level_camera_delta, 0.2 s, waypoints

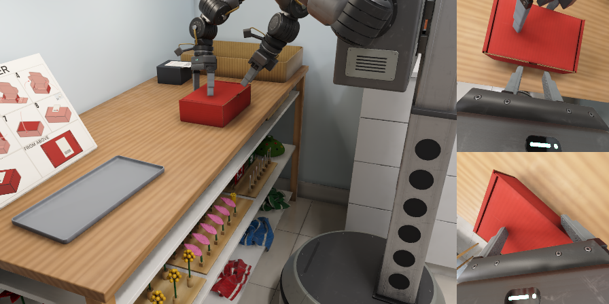R -92 448 1391, -3 96 -28, -46 24 86, 109. L 59 395 1344, -50 84 22, 40 0 92, 40. Base. Camera 1283, 0 44 90, 100 1 0

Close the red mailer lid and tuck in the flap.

R500505500500500500499 L500500501500500500500
